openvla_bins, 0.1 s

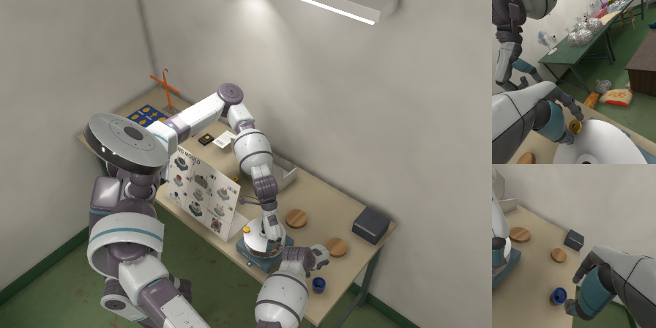R 252 391 1626, 4 69 72, 78 -48 41, 22, tips 21 29 153, 22 88 155, 9 54 93. L 101 326 1757, 4 69 73, -33 -68 66, 2, tips 2 -42 154, 41 -74 156, 9 -56 87. Base. Camera 2440, -4 -69 -72

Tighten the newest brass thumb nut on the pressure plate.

128 128 128 128 128 128 48 128 128 128 128 128 128 128 128 128 128 128 128 128 128 128 24 132 131 128 124 125 128 128 128 128 128 128 128
